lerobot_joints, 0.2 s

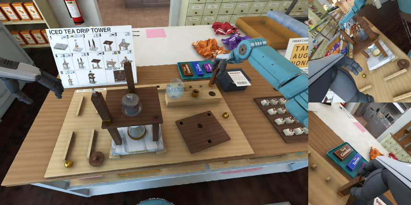R joints 72 38 -52 51 58 -54 6, 692 -387 862, 0 0 -100, 100 2 0, 17, tips 15 30 124, 24 62 126, 6 63 125. L joints 80 69 -60 101 112 -77 -46, 469 304 1003, 0 0 -100, -26 96 0, 66, tips 15 -6 124, 24 -87 125, 6 -87 125. Torso joints 269. Base. Camera 159 -7 1318, 63 -6 -78, -10 -100 0
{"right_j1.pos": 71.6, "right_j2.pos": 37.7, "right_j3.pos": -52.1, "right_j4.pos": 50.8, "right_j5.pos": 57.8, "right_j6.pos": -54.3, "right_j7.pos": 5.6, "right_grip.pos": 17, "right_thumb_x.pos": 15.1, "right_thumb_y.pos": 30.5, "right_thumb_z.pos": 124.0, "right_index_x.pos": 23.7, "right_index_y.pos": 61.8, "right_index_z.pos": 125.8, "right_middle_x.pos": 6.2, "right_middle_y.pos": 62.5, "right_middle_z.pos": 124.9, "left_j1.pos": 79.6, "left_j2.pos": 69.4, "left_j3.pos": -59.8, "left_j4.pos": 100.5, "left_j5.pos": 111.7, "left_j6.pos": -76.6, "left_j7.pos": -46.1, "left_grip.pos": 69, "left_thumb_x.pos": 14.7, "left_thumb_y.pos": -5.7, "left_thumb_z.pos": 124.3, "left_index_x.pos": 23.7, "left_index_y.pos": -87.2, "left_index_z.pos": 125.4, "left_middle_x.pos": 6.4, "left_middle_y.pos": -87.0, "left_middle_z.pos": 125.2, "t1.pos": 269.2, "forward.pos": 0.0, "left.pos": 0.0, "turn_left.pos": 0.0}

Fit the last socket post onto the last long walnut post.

{"right_j1.pos": 71.9, "right_j2.pos": 37.9, "right_j3.pos": -52.1, "right_j4.pos": 51.4, "right_j5.pos": 57.7, "right_j6.pos": -54.9, "right_j7.pos": 5.9, "right_grip.pos": 2, "right_thumb_x.pos": 17.8, "right_thumb_y.pos": 55.2, "right_thumb_z.pos": 115.0, "right_index_x.pos": 21.8, "right_index_y.pos": 48.5, "right_index_z.pos": 120.9, "right_middle_x.pos": 6.2, "right_middle_y.pos": 51.8, "right_middle_z.pos": 120.3, "left_j1.pos": 79.6, "left_j2.pos": 69.5, "left_j3.pos": -59.8, "left_j4.pos": 100.6, "left_j5.pos": 111.7, "left_j6.pos": -76.6, "left_j7.pos": -46.1, "left_grip.pos": 69, "left_thumb_x.pos": 14.8, "left_thumb_y.pos": -5.4, "left_thumb_z.pos": 124.3, "left_index_x.pos": 23.6, "left_index_y.pos": -86.8, "left_index_z.pos": 125.4, "left_middle_x.pos": 6.3, "left_middle_y.pos": -87.3, "left_middle_z.pos": 125.3, "t1.pos": 269.2, "forward.pos": 0.0, "left.pos": 0.0, "turn_left.pos": 0.0}
